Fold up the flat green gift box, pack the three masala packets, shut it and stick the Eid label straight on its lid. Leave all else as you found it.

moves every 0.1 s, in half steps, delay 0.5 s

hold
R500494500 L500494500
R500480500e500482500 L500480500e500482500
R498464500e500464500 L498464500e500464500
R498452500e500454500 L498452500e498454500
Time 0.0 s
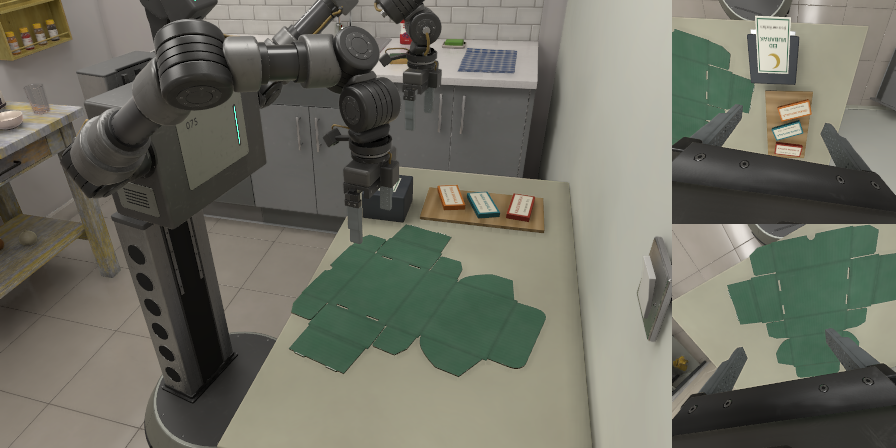C532 R512627446500600500548500588110e450551437 L547623554500600500548500588110e516545608

R498450500e500454504 L498448500e498454498
R500452500e500456502 L500454500e498456500
R500460500e500460498 L500462500e500460500
R500474500e502466494 L500474500e506466502
hold
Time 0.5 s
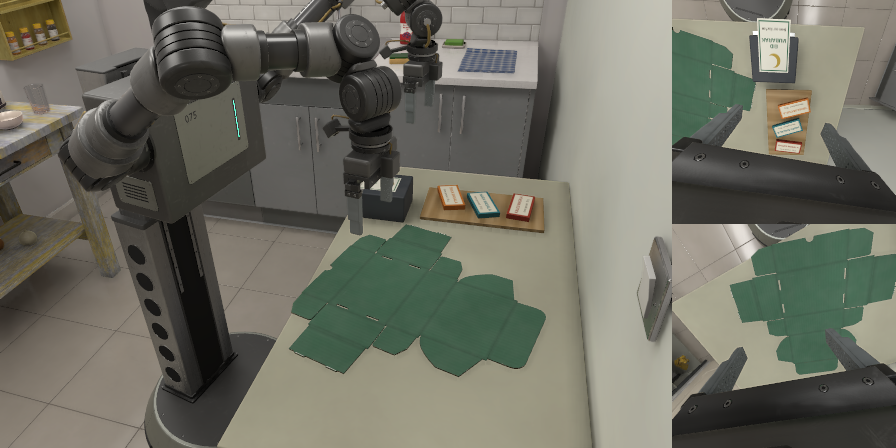C532 R512620446500600500548500588110e450545437 L547616554500600500548500588110e516538608

R500500500
hold
hold
hold
B499500498
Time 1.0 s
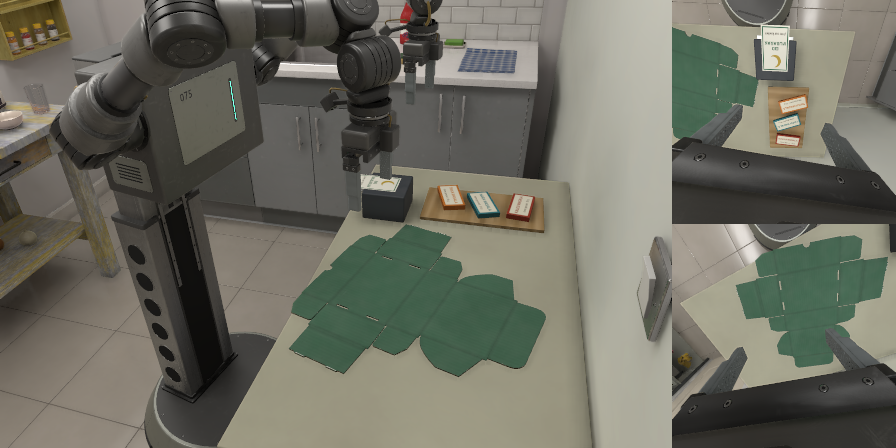C532 R512611446500600500548500588110e450535437 L547607554500600500548500588110e517529608

B495500486
B488500468
R494498496 L496498496 B482501452
B479501446
B481501452
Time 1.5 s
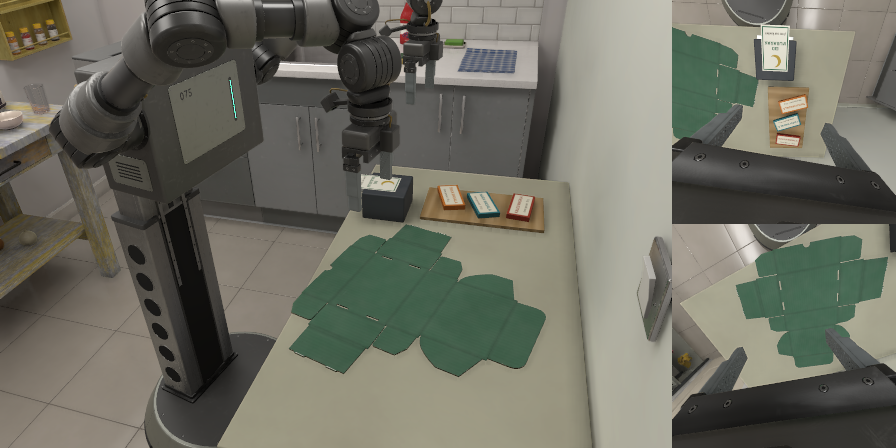C532 R512611446500600500548500588110e450536437 L547607554500600500548500588110e517529608

B487500468
B495500487
R514502507 L512506507
L510504504
hold
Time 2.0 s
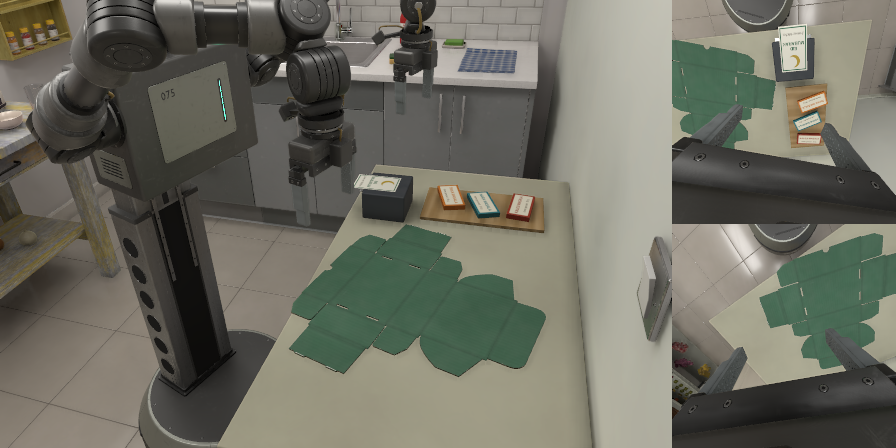C532 R487611434500600500561500579110e425536435 L539607534500600500561500579110e518529593

hold
hold
hold
hold
hold
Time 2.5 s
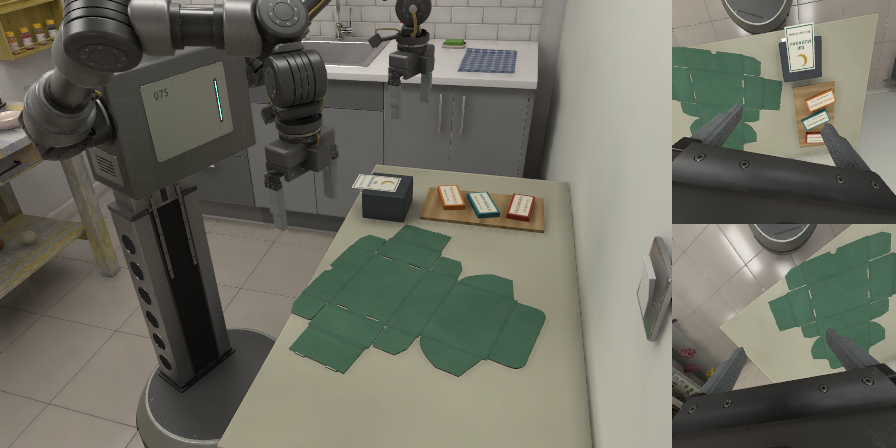C532 R486612433500600500563500578110e422536435 L539607533499600500563500578110e518529592

hold
R506522494498464498460 L505522488500534496460
R516546491496428496460 L513548475498568494460
R525558487494414496460 L521562469498580494460
R527558487494414496460e510514498 L525562469498580494460
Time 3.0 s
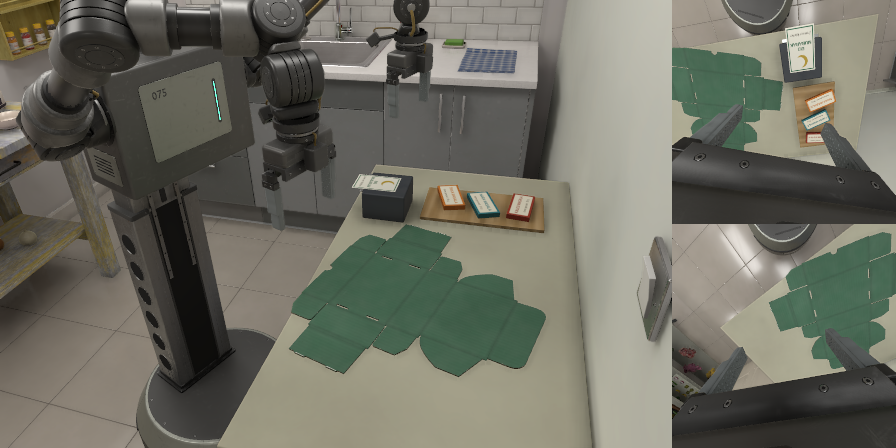C532 R485611433500600500563500578110e422536435 L539607533500600500563500578110e518529592

R525556489494414496460e512518497 L521560471500580492460e525536477
R520554491492412496460e514528491 L517556471500580492460e533548479
R521554489492412498460e517538485 L517556471500580490460e529546479
R523556489490414498460e519544483 L519560471500580490460e527548481
R525558487490414498461e517542485 L521562469502582490469e525546477
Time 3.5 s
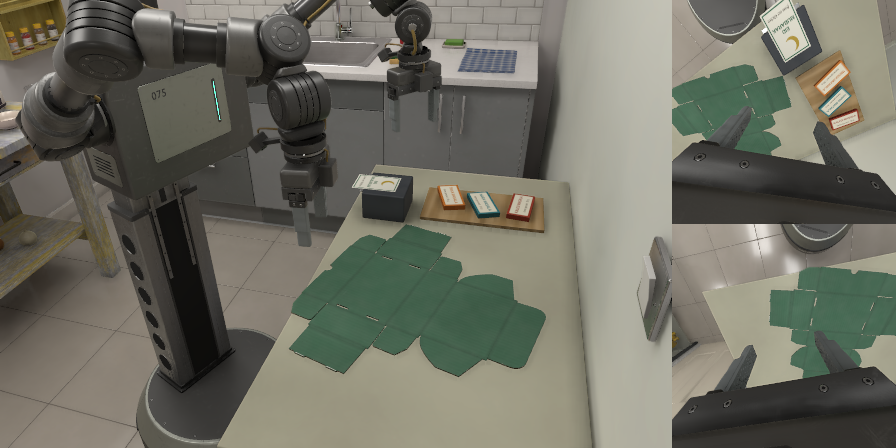C532 R490623431503600498510502600070e424539434 L542619527504600498594497534073e522534587

R523558487488414497500e517542487 L521560471502580490500e525550477
R523556489486414499500e516542491 L519560471505580488500e519546477
R522556491486414499500e516546491 L519560471505580488500e519550477
R523556489486412499500e516548491 L519560471507580486500e517546475
R523558487484412501500e516550491 L519562469507580486500e511538470
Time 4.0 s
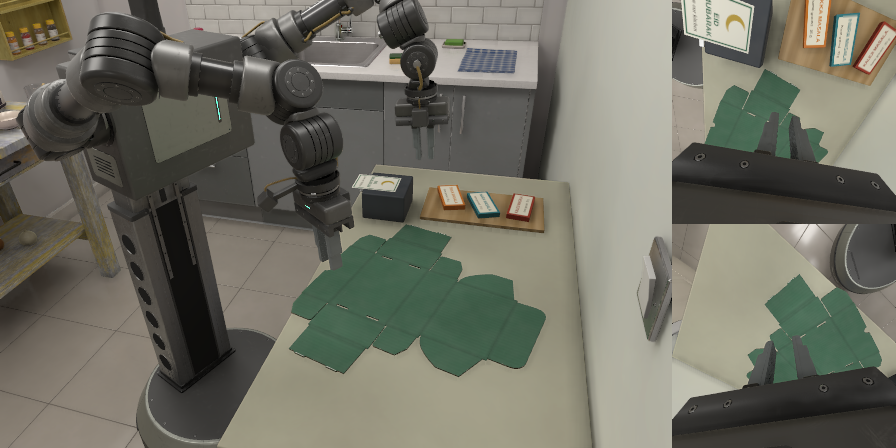C532 R496638428509599495434510575010e429549431 L548635519509599495591489460002e530547580

R525558487482414501500e518548497 L520562467507580486500e509542470
R523558489482414501500e516548499 L521562469509580484500e511548472
R523556489480416503500e516550499 L521562471509578484500e507546470
R523558489480414503500e516554501 L519562469511580484500e507548472
R525558489480416505500e514554503 L519562469511578482500e505552470
